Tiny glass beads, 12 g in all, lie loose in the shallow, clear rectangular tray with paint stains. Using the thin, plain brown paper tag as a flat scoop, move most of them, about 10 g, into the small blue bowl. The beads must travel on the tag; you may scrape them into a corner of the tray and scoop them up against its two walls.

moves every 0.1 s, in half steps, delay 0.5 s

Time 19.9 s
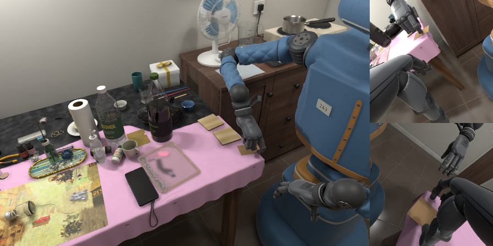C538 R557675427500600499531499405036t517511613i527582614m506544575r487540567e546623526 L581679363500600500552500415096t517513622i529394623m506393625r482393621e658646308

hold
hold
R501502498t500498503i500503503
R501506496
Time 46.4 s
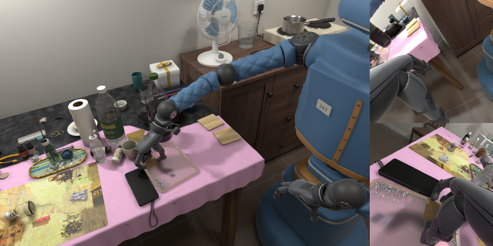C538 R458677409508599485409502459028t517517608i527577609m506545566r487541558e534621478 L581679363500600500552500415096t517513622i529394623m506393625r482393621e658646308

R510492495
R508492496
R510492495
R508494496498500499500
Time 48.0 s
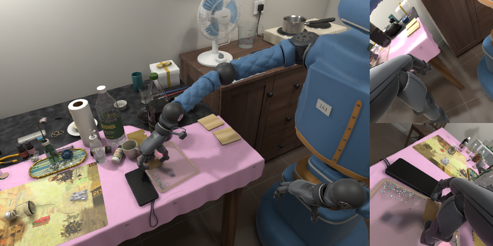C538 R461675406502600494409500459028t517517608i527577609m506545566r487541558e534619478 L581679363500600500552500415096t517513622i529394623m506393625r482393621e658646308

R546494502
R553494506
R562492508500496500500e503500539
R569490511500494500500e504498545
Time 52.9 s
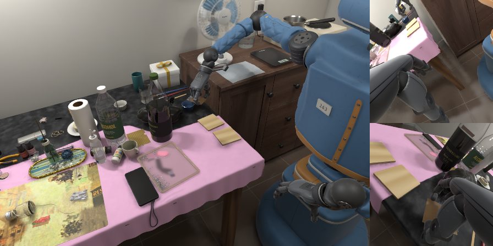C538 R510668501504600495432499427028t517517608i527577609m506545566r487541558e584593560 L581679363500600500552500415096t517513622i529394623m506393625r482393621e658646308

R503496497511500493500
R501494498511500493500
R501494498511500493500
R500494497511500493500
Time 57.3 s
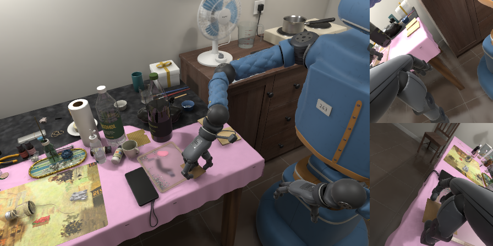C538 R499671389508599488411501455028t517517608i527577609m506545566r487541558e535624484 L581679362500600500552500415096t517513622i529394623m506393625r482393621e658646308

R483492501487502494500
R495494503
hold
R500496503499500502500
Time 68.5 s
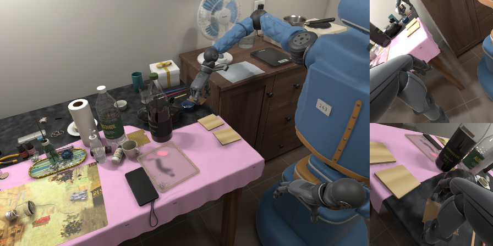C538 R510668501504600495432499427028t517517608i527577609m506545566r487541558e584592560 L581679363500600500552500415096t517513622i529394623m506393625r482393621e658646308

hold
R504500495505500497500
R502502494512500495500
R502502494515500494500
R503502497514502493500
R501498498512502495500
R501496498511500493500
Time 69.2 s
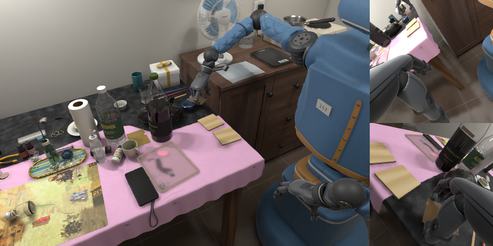C538 R510668501505600496432501427028t517517608i527577609m506545566r487541558e583592560 L581679363500600500552500415096t517513622i529394623m506393625r482393621e658646308

R501494498511500493500
R501494498512500492500
R501494496511500493500
R500496497511500493500
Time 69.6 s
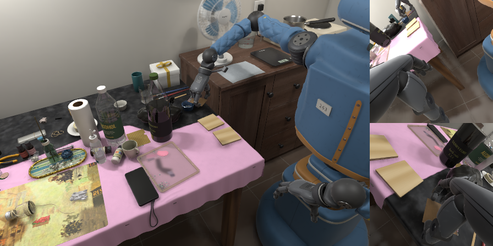C538 R510669500510599507432511428028t517517608i527577609m506545566r487541558e580594559 L581679363500600500552500415096t517513622i529394623m506393625r482393621e658646308

R501496498
hold
hold
hold
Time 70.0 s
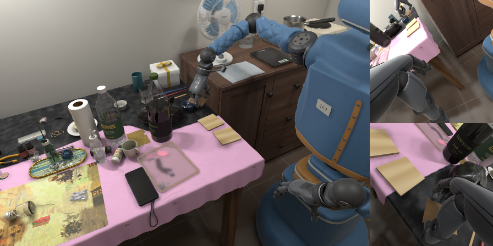C538 R510669500515598514433520429028t517517608i527577609m506545566r487541558e577595558 L581679363500600500552500415096t517513622i529394623m506393625r482393621e658646308

hold
hold
hold
R506492492492500504500
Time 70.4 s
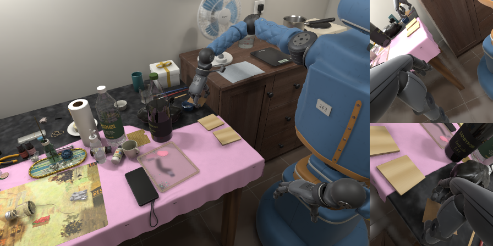C538 R510668500517597518433524430028t517517608i527577609m506545566r487541558e575596557 L581679363500600500552500415096t517513622i529394623m506393625r482393621e658646308

R514486480481500507500
R525482461478500510500
R535484440480500512500
R537488422481506513500
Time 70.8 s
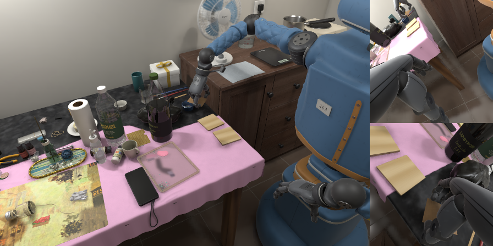C538 R510668500517597518433524430028t517517608i527577609m506545566r487541558e575596557 L581679363500600500552500415096t517513622i529394623m506393625r482393621e658646308

R537490410484510513500
R536492402488512508500
R528494398495514503500
R521498397499514502500
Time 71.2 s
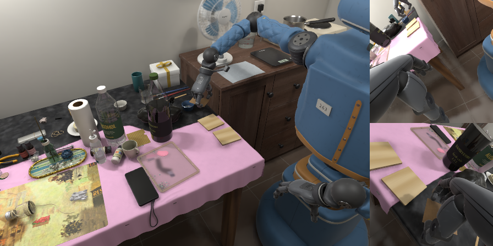C538 R515666492510599503432509427028t517517608i527577609m506545566r487541558e579593559 L581679363500600500552500415096t517513622i529394623m506393625r482393621e658646308

R515498395500514500500
R510498396500514500500e414560435
R504500396499514502500e414556419
R498502394499514502500
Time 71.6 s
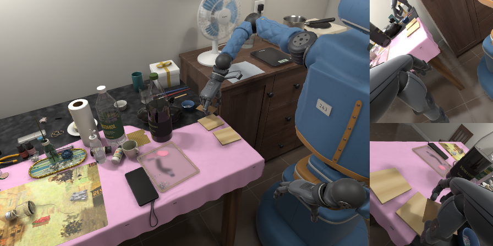C538 R522665471504600495426499433028t517517608i527577609m506545566r487541558e574597556 L581679363500600500552500415096t517513622i529394623m506393625r482393621e658646308

R494504395500514500500
R486504396500514500500
R479506398500514500500
R473506399500512500500
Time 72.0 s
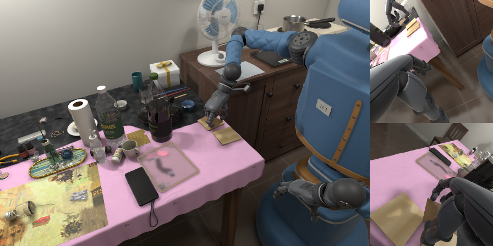C538 R524665448503600494419499441028t517517608i527577609m506545566r487541558e556610543 L581679363500600500552500415096t517513622i529394623m506393625r482393621e658646308

R469506400497512500500
R464500407488508492500e477514415
R460492414478502486500
R452488420475500484500
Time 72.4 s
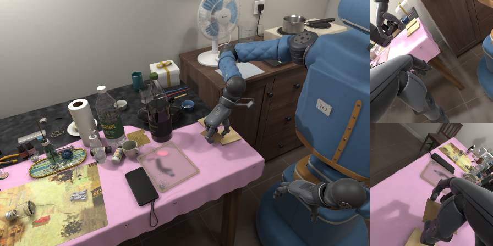C538 R521667425503600494413500450028t517517608i527577609m506545566r487541558e542621520 L581679363500600500552500415096t517513622i529394623m506393625r482393621e658646308

R448492422473500482500
R443492425471500481500
R439494430470500483500
R433494433472500484500
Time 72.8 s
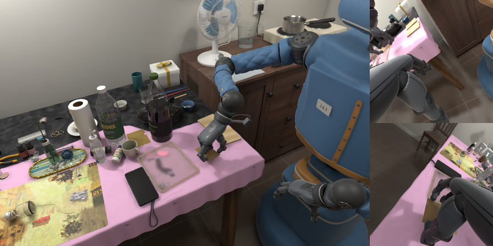C538 R514668406507599489411501455028t517517608i527577609m506545566r487541558e537625503 L581679362500600500552500415096t517513622i529394623m506393625r482393621e658646308

R432496438472500484500
R433494446470500483500
R438494458470500483500
R451492477472502484500
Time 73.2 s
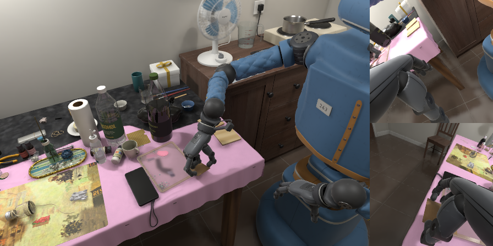C538 R501666386523592468411506455028t517517608i527577609m506545566r487541558e536628488 L581679362500600500552500415096t517513622i529394623m506393625r482393621e658646308

R467492493473502485500
R483494501484502491500
R496496502494502498500
R500494503
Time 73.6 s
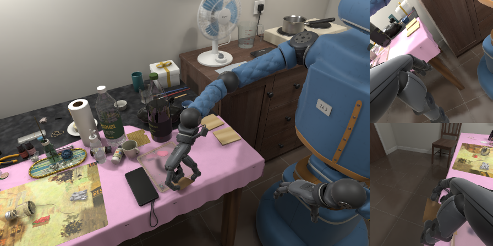C538 R490666373534581453412509453028t517517608i527577609m506545566r487541558e537628476 L581679363500600500552500415096t517513622i529394623m506393625r482393621e658646308

hold
R502496504
hold
R502498504
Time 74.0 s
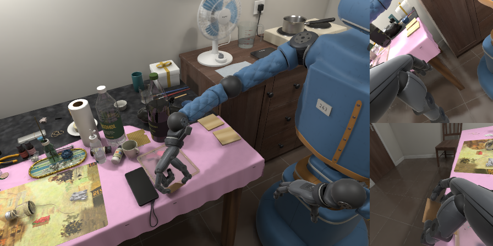C538 R484664370541570441413511452028t517517608i527577609m506545566r487541558e539629468 L581679363500600500552500415096t517513622i529394623m506393625r482393621e658646308

R499502507
R498506509
R498506509
R500504506
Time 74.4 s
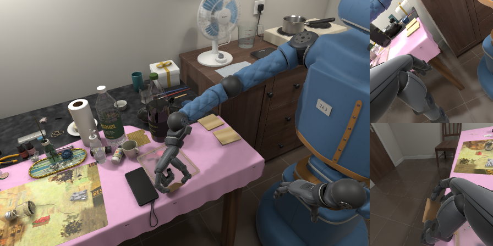C538 R484664371541570441413510452028t517517608i527577609m506545566r487541558e539629468 L581679362500600500552500415096t517513622i529394623m506393625r482393621e658646308

R500504506502500501500
R502506504509500505500
R503508503517500511500e494484492
R503506500521500515500
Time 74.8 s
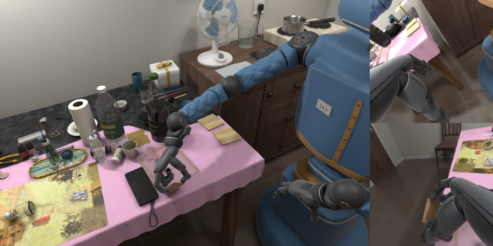C538 R483666372540570441413510452028t517517608i527577609m506545566r487541558e539629469 L581679363500600500552500415096t517513622i529394623m506393625r482393621e658646308

R500508503524502518500
R500510506526502519500
R497512510526502519500
R493512515525502516500
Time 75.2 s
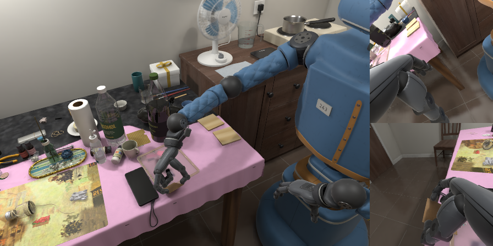C538 R482668372538575446412510453028t517517608i527577609m506545566r487541558e538628468 L581679363500600500552500415096t517513622i529394623m506393625r482393621e658646308

R491512516525502516500
R489512522521502515500
R485508527517500511500
R483506533514500509500
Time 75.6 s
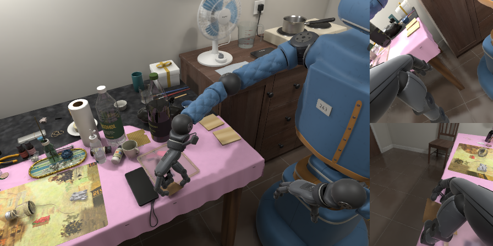C538 R481672374525588461411506456028t517517608i527577609m506545566r487541558e537625467 L581679363500600500552500415096t517513622i529394623m506393625r482393621e658646308

R482504534509500508500
R483502535506500505500
R482500537505500504500
R479500537503500503500
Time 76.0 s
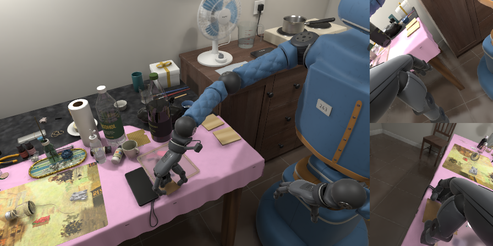C538 R478675378516595474410503457028t517517608i527577609m506545566r487541558e537624466 L581679362500600500552500415096t517513622i529394623m506393625r482393621e658646308

R479498537
R481498539502500501500e492492509
R481498539
R479496537
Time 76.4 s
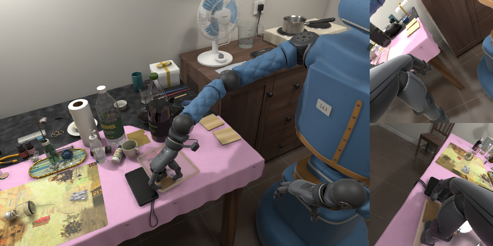C538 R473676386511598481410502457028t517517608i527577609m506545566r487541558e536623470 L581679363500600500552500415096t517513622i529394623m506393625r482393621e658646308

R479496537
R479498537
R482498534502500501500
R483498533
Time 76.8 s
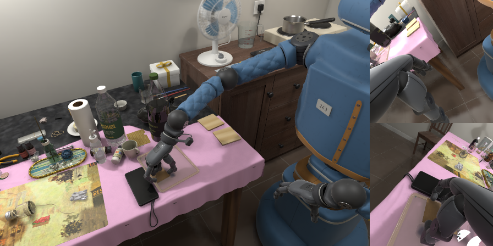C538 R468677394510598482410501457028t517517608i527577609m506545566r487541558e535622474 L581679363500600500552500415096t517513622i529394623m506393625r482393621e658646308

R487498528502502501500
R488498524
R489498519502502501500
R494498516503504503500
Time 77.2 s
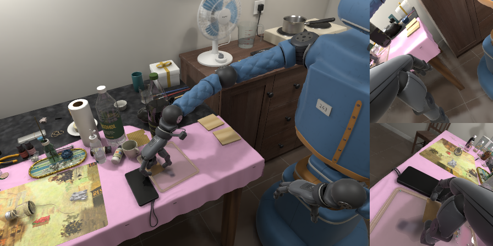C538 R462677402510598483410501457028t517517608i527577609m506545566r487541558e535622477 L581679363500600500552500415096t517513622i529394623m506393625r482393621e658646308

R500498513503504503500
R502498513503502503500
R505500510
R506498508503500500500
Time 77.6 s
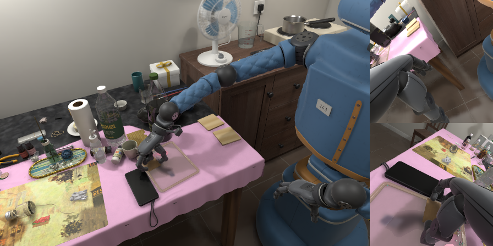C538 R459677406509598483409501458028t517517608i527577609m506545566r487541558e534622478 L581679363500600500552500415096t517513622i529394623m506393625r482393621e658646308

R506498502504500501500
R504496501503500503500
R504496498503500503500
R503496500505500504500
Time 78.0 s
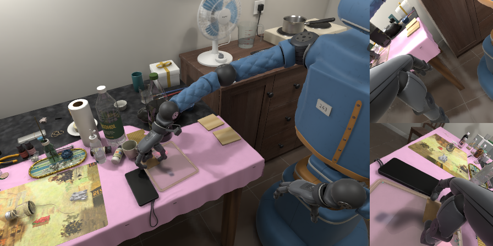C538 R458677409507599485408501460028t517517608i527577609m506545566r487541558e534622479 L581679363500600500552500415096t517513622i529394623m506393625r482393621e658646308

R504496498506500505500
R506496500507500504500
R504496501507500504500
R503496500505500504500
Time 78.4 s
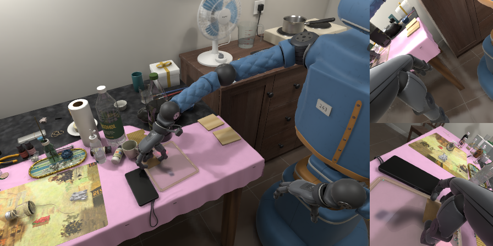C538 R459677410506599488408501460028t517517608i527577609m506545566r487541558e534622480 L581679363500600500552500415096t517513622i529394623m506393625r482393621e658646308

R503494500503500503500
R503494500503500503500
R504492501
R504492501500500500500
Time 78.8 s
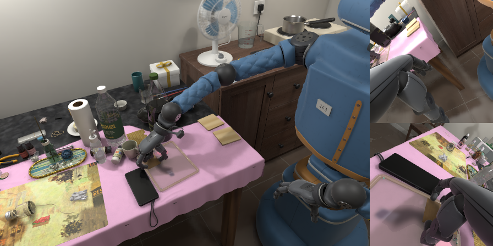C538 R459677409503600493408500460028t517517608i527577609m506545566r487541558e534621479 L581679363500600500552500415096t517513622i529394623m506393625r482393621e658646308

R502492501498500499500
R503494500497500497500
R504494498
R504494501497500500500
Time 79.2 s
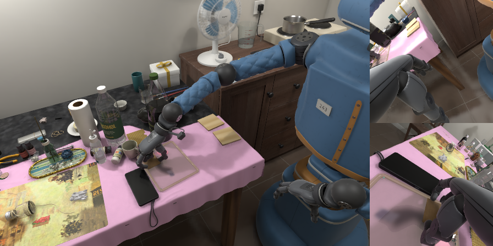C538 R459677409501600495408499460028t517517608i527577609m506545566r487541558e534621479 L581679363500600500552500415096t517513622i529394623m506393625r482393621e658646308

hold
hold
hold
hold
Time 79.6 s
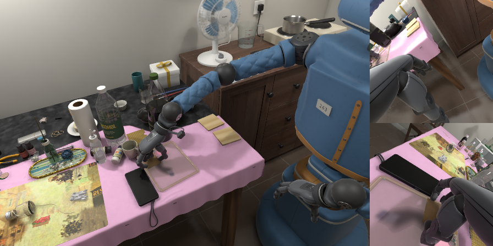C538 R459676409502600494408500460028t517517608i527577609m506545566r487541558e534620479 L581679363500600500552500415096t517513622i529394623m506393625r482393621e658646308

hold
R503496503
hold
hold
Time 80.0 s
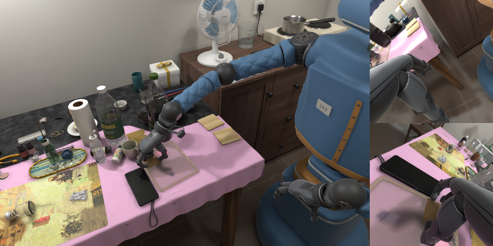C538 R459676409502600493408499460028t517517608i527577609m506545566r487541558e534621480 L581679363500600500552500415096t517513622i529394623m506393625r482393621e658646308

hold
hold
hold
hold
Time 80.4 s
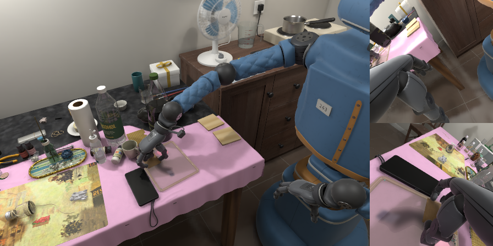C538 R459676409502600493408499460028t517517608i527577609m506545566r487541558e534621480 L581679363500600500552500415096t517513622i529394623m506393625r482393621e658646308

R506498502
R510498501500500503500
R517496499
R524494499
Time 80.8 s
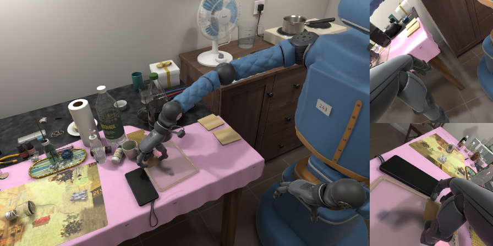C538 R459676409502600493408499460028t517517608i527577609m506545566r487541558e534621480 L581679363500600500552500415096t517513622i529394623m506393625r482393621e658646308

R531494500e499498517
R538494498
R545492499
R552492500498500499500
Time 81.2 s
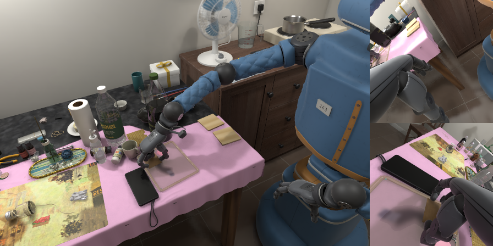C538 R461676409501600493408498460028t517517608i527577609m506545566r487541558e534621482 L581679363500600500552500415096t517513622i529394623m506393625r482393621e658646308

R561490505498496499500
R569488508498494499500
R576488515498492499500
R583488520500490497500e508496549
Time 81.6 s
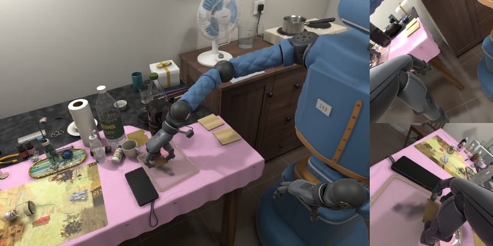C538 R468675409501600493408498460028t517517608i527577609m506545566r487541558e534621488 L581679363500600500552500415096t517513622i529394623m506393625r482393621e658646308

R583486526500490497500e509492552
R585484530500490497500e513492553
R583488539500488497500
R579486546500488497500
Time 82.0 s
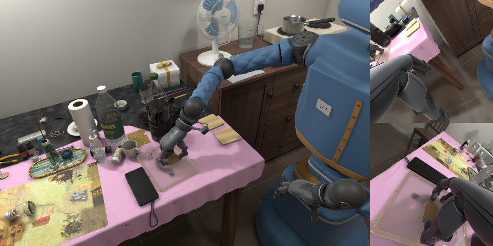C538 R481673410501600492409498458028t517517608i527577609m506545566r487541558e535622495 L581679363500600500552500415096t517513622i529394623m506393625r482393621e658646308

R574488555503490497500
R567488560501490498500
R562488566501490498500
R554488572501490498500
